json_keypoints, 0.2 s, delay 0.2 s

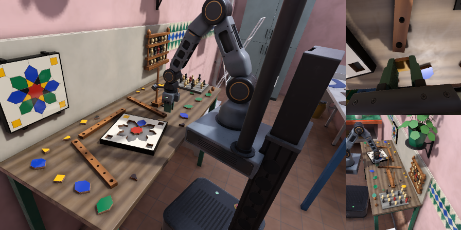R 389 61 56, 1 -1 -100, 34 -94 1, 25. Base. Camera -200 799 561, 52 -69 -50, -76 -64 10
{"arm": {"points": [388.1, 62.1, 176.4, 381.7, 82.3, 56.2, 397.2, 40.1, 56.7]}, "base": [0.0, 0.0, 0.000]}

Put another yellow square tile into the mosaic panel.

{"arm": {"points": [352.2, 150.3, 174.0, 348.5, 159.9, 54.0, 357.5, 142.0, 53.9]}}
